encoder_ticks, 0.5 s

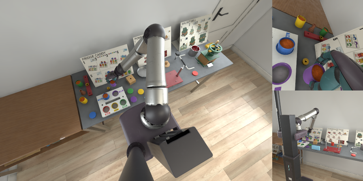R joints 22 68 33 101 -114 -5 42, 519 141 90, 0 0 -100, 50 87 0, 45, tips 15 17 124, 24 76 125, 6 77 125, -10 43 56, -22 41 51. Torso joints 881. Base. Camera 0 130 905, 39 -17 -90, -40 -92 0
2304,2819,2427,3201,755,1990,2527,45,15,17,124,24,76,125,6,77,125,-10,43,56,-22,41,51,881,0,0,2048

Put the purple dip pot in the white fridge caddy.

2500,2965,2647,3379,569,2274,2540,30,16,36,120,23,66,123,6,67,122,-11,44,55,-21,41,51,880,0,0,2048
